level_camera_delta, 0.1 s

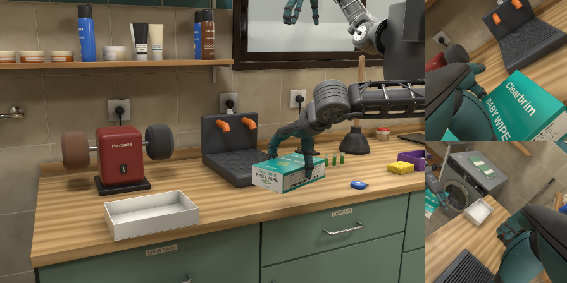R 312 -98 1321, 0 100 0, -82 1 -57, 96, tips 15 -12 123, 21 106 124, 4 106 125, -13 107 122. L 198 282 911, -8 99 13, 50 15 -85, 96, tips 17 15 121, 26 -141 100, 3 -93 128, -13 -90 125. Base. Camera 450, 0 23 97, 100 1 0

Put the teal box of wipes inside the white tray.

R498499499500500500500 L497497499500500500500t495491502i500500501m501510499r502512500 B529500487
